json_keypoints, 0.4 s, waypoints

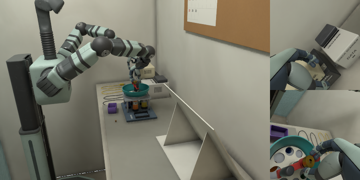R 502 -23 192, 0 0 -100, -56 83 0, 29, tips 12 19 104, 20 60 105, 5 61 105, -8 34 55. L 540 260 196, 1 0 -100, -100 1 -1, 45, tips 12 -10 105, 20 -68 105, 6 -68 105, -9 -34 55. Base. Camera 288 -1309 620, 15 93 -35, 98 -18 -5
{"right": {"points": [501.9, -23.6, 312.5, 516.0, -43.8, 192.5, 488.5, -3.1, 192.4], "thumb": [12.2, 18.6, 104.3], "index": [20.3, 60.0, 105.1], "middle": [5.3, 60.5, 104.8], "ring": [-8.2, 33.6, 55.3]}, "left": {"points": [539.5, 259.9, 316.0, 507.9, 260.4, 195.8, 572.7, 260.0, 196.2], "thumb": [12.2, -10.5, 104.8], "index": [19.8, -68.1, 105.2], "middle": [5.8, -67.7, 105.2], "ring": [-8.5, -33.8, 55.1]}, "base": [0.0, 0.0, 0.000]}

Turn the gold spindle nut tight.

{"right": {"points": [501.5, -23.9, 312.6, 513.2, -40.7, 192.7, 490.4, -6.9, 192.6], "thumb": [12.6, 22.3, 104.0], "index": [19.8, 54.6, 105.1], "middle": [5.2, 55.1, 104.8], "ring": [-8.2, 33.7, 54.8]}, "left": {"points": [539.0, 259.6, 316.2, 507.4, 260.1, 196.0, 572.5, 259.7, 196.5], "thumb": [12.3, -10.6, 104.8], "index": [19.8, -67.7, 105.3], "middle": [5.7, -67.7, 105.1], "ring": [-8.5, -33.7, 55.0]}}
